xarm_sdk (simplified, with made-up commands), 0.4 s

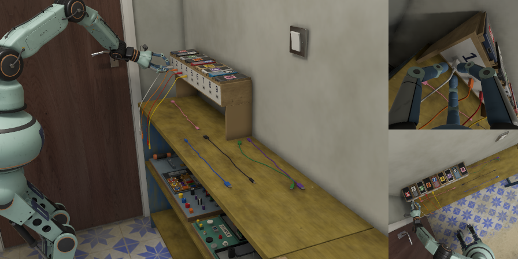R 720 283 940, 89 -14 -43, 6 -91 41, 20, tips 0 -19 146, 15 8 146, -16 9 146. Base. Camera -38 -1739 1460, 38 85 -37, 91 -42 -5
arm.set_servo_cartesian([720.2, 282.9, 939.8, 136.7, -53.3, 40.6])
arm.set_gripper_position(120)
arm.move_thumb(0.0, -19.4, 146.2)
arm.move_index(14.6, 7.9, 145.6)
arm.move_middle(-15.7, 9.1, 146.3)
base.move(0.0, 0.0, 0.0)

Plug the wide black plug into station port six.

arm.set_servo_cartesian([701.6, 281.6, 960.2, 136.7, -53.3, 40.5])
arm.set_gripper_position(146)
arm.move_thumb(0.0, -20.4, 146.6)
arm.move_index(17.7, 10.4, 146.3)
arm.move_middle(-17.2, 10.3, 146.2)
base.move(-0.1, -0.1, 0.0)
